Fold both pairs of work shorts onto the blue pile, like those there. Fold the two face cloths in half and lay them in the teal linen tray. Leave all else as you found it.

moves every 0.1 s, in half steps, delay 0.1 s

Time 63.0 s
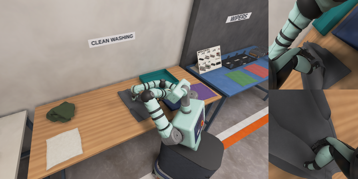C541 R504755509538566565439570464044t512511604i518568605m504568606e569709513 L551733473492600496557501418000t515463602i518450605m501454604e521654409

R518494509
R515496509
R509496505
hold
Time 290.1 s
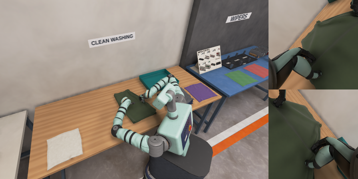C541 R517761504500600500449500586020t514528602i518558604m503563604e590704525 L469761482500600500546500411024t513475603i517441604m503437604e465721388

Rt501511497i500489497m500492499 Lt501492498i500507499m500506500
Rt500504499i500492498m500496500 Lt500500501i500503500
Rt499495502i500498500m500501501 Lt500507503i500499501m500499501
Rt499485504i500505501m500505501 Lt499514503i500494501m500497501
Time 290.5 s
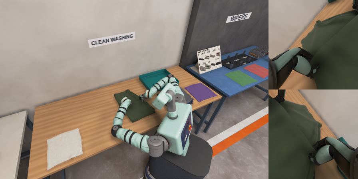C541 R517762504500600500449499586005t514537600i518553604m503555603e590703525 L469762482500600500546500411009t514466601i518446604m504443604e465721388

Rt499482505i500508502m500506502 Lt499515503i500493501m500496501
Rt499482503i500508501 Lt499514502i500492501m500496501
Rt499486502i500507501m500503501 Lt499511501i500494501m500496501
Rt499489501i501506501 Lt500508501i500495501
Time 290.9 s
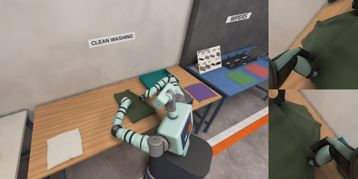C541 R517761503500600500449499586028t513520604i517560605m503561605e590703525 L469761482500600500546500411028t513481604i518440605m503440605e465721388

Lt500506501m500497501
Rt500503500i501500500m500499500 Lt500499500i500499500m500499500
Rt501513498i500494499m500497499 Lt501487498i500507499m500503499
Rt502522495i499488497m500494498 Lt502475493i500514497m500508498
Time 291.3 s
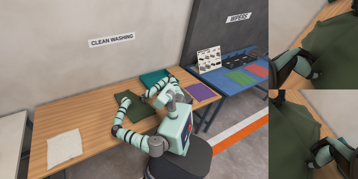C541 R517761503500600500449500586033t512515605i518562605m503561605e590703525 L469761482500600500546500411034t512484604i518438605m503438605e465721388

Rt503527491i499484495m500492497 Lt504466487i499521494m500511497
Rt503526489i499483494m500491497 Lt503471487i499519493m500511497
Rt502516493i500488496 Lt502483492i500513495
Rt502518491i500485495m501492498 Lt502484493i500514495m500507499
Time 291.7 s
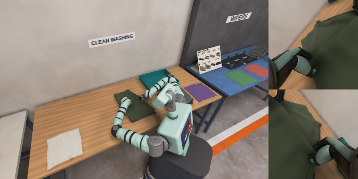C541 R517762504500600500449500586006t514535600i517552603m503554603e590704525 L469762482500600500546500411004t514464600i517448603m503447603e465721388

Rt502517492 Lt502486494i500513496
Rt503521489i499483494m500492498 Lt502482491i500516494m501508498
Rt502521490m500492498 Lt502483492i500516495m501508498
Rt503523487i498481492m500490497 Lt503478488i499519492m500510496
Rt503524487 Lm500510496
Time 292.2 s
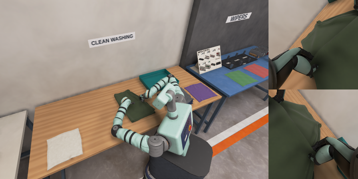C541 R517761504500600501449499586003t514536601i519551604m504552604e590703525 L469761482499600500546500411003t515465601i518450604m504448604e465721388

Rt503525486i497480491m500489496 Lt503475486i498520490m500511495
Rt502527485i494482492m500488495
Ri495481491 Lt503474485m500511495
Rt504527484i499479490 Li498521490
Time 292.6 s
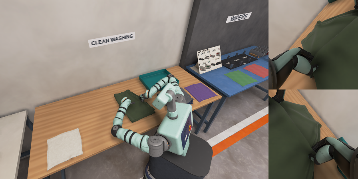C541 R517761503500600501449499586002t513536602i517550604m503550604e590703525 L469761482499600500546500411002t515464601i519450604m503449604e465721388

Rm501488495
Rt504528484
Lm502511496
Ri499479490
Rt504528483i499478489 Lt503474485
Lm500511495
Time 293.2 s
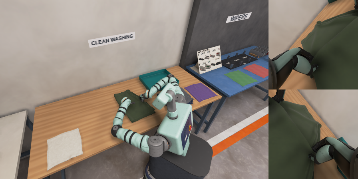C541 R517761503500600501449499586001t513536602i518549605m504550605e590703525 L469761482499600500546500411002t515464602i518450604m504450604e465721388

Rm500487494 Li499521490
R500490500 L502492499t503473484m500512495
R500468500 L500470497
R502448499t504529483 L500450497i499522490
R502440496 L502440496
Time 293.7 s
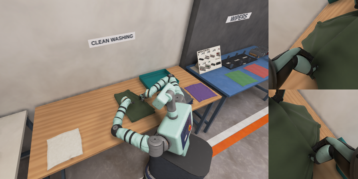C541 R517759504500600500449500586001t513536602i517549605m502550605e590702525 L469759482500600500546500411001t514464602i517450604m503451604e465719388

R502440496 L502440496t503472484i499522489
R502442496 L502442496i498522489m501511495
R500444497 L500444497t503471483
R500444500 L500444497i498523489
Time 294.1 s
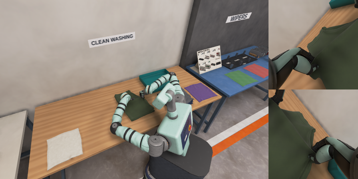C541 R517746504500600500449500586001t513536603i517549605m502550605e592695524 L469746482500600500546500411001t515465602i518451605m504452605e464712389

R500444497 L500444497m499512494
R500442497 L500444497m499512494
R500456497 L502454496t503470482i498523488
R502478496 L502476496
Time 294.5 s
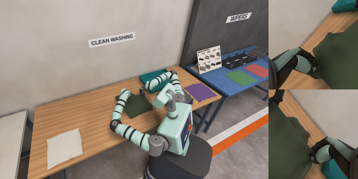C541 R517733504500600500449500586001t513536603i517549605m502550605e593689523 L469733482500600500546500411001t515465603i518451605m503452605e464704390

hold
R500496497500502500500 Lt503470482
hold
R500496497500500500500
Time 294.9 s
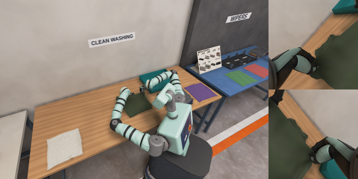C541 R517732504500600500449500586001t513536603i517549605m502550605e593689523 L469732482500600499546500411001t515465603i517451605m503452605e465704390

Lm502512494
Li499524488
hold
Lm499512494
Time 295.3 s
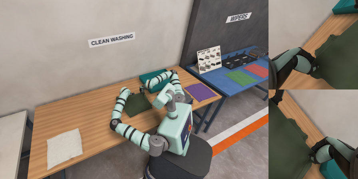C541 R517732504500600500449500586001t513536603i517549605m502550605e593689523 L469732482500600499546500411001t515465603i518451605m506452605e465704390

R500498500
hold
hold
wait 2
R500464497504500502500 L500466497506500501500
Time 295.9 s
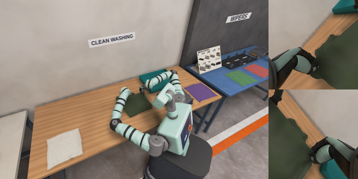C541 R517732504500600500449500586001t513536603i517549605m502550605e593689523 L469732482500600499546500411001t515465603i518451605m505452605e465704390

R500432497509500505500 L499434498511500504500
R502422496509500505500 L500422497511500507500
R502424496509500505500 L503424497509500505500
R499426498511500504500 L500424497509500505500
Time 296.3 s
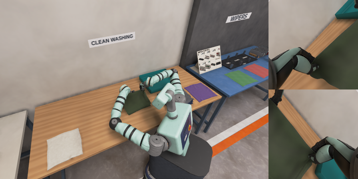C541 R516721504497600505449494586001t513536603i517549605m502550605e593684522 L469721482497600505546506411001t515465603i518451605m505452605e465699389

R496428498511500504500 L497426497509498505500
R490432498511498507500i499477489 L494432492509496505500
R485436497511494507500 L490438488511494507500
R473444496509492505500 L486444483511492507500
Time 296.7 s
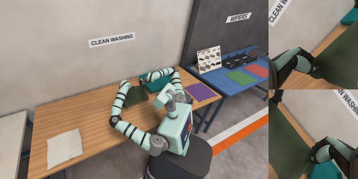C541 R515706505493599513449486585001t513536603i517549605m502550605e592679520 L468706482493599512547514413001t515465603i518451605m505452605e465691388

R462452495508490506500m502487494 L479450478511488507500
R454458494509486508500t504530482 L474458472508484506500
R449462495509484508500 L470462470508482506500
R447466495508484509500 L469464469508482506500
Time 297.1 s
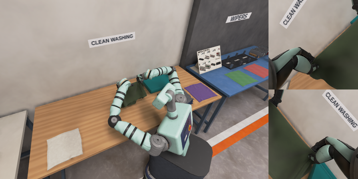C541 R507695505487598518443478579001t514536603i518549605m503550605e586677519 L463695478487597518554522419001t515465603i518451605m505452605e464686384

R444466495508482509500 L468466467506482508500
R444466495508482509500m500486494 L466466465508480509500
R444468495508482509500 L468466467509480508500
R444466495509482511500t504530482i498476488 L468466467508482506500
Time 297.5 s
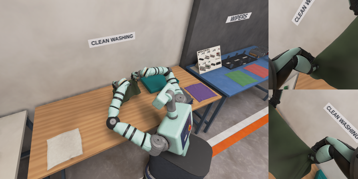C541 R494688504480596521435471570001t514536603i518549605m503550605e577679518 L455688472478595521563530429001t515465603i518451605m505452605e463683379

R444468495509482511500 L468466467508482506500
R444468495509482508500m503487493 L468466467508480506500
R444466495509484508500t504531481 L468468467506480508500
R444466495509484511500 L469468469506480508500
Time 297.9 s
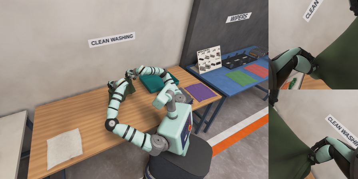C541 R479681504471593523427462557001t515536603i518549605m502549606e565682515 L446681464469592523572539442001t515465603i518451605m505452605e462679373

R448470496508484509500 L472468469508482506500
R470480499505490506500 L483478480505490506500
R493490498
R502496499
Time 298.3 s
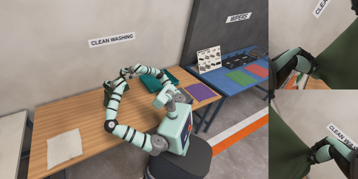C541 R469676503465590524424457549001t515536603i519549606m503549606e560683513 L441676460463590524576544451001t515465603i518451605m505452605e462678371

L504496499500498500500
hold
hold
hold
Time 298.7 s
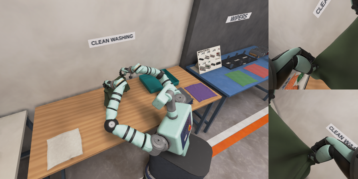C541 R469676504464590524424456549000t515536603i519549606m503549606e560683513 L441676460463590523576544452001t515465603i518451605m505452605e462678371

hold
R505496496
hold
hold
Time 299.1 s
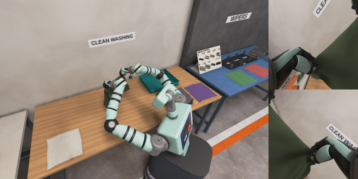C541 R469676503464590524424456549000t515536603i519549606m503549606e560683514 L441676460463590523576544452001t515465603i518451605m505452605e462678371

hold
hold
hold
hold
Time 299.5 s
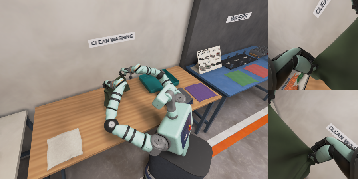C541 R469676503464590524424456549000t515536603i519549606m503549606e560683514 L441676460463590523576544452001t515465603i518451605m505452605e462678371

hold
hold
hold
hold
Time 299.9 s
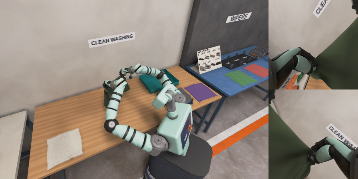C541 R469676503464590524424456549000t515536603i519549606m503549606e560683514 L441676460463590523576544452001t515465603i518451605m505452605e462678371

hold
hold
hold
hold
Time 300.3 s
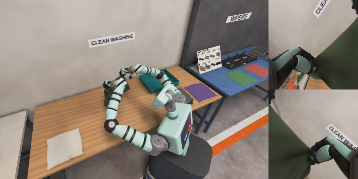C541 R469676503464590524424456549000t515536603i519549606m503549606e560683514 L441676460463590523576544452001t515465603i518451605m505452605e462678371

hold
hold
hold
hold
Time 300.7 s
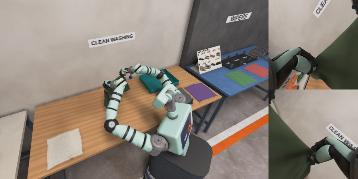C541 R469676503464590524424456549000t515536603i519549606m503549606e560683514 L441676460463590523576544452001t515465603i518451605m505452605e462678371

hold
hold
hold
hold
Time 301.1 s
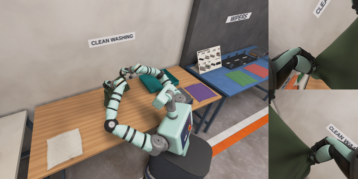C541 R469676503464590524424456549000t515536603i519549606m503549606e560683514 L441676460463590523576544452001t515465603i518451605m505452605e462678371

hold
hold
hold
hold
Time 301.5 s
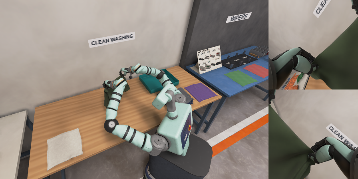C541 R469676503464590524424456549000t515536603i519549606m503549606e560683514 L441676460463590523576544452001t515465603i518451605m505452605e462678371

hold
hold
B496497495
B488491487
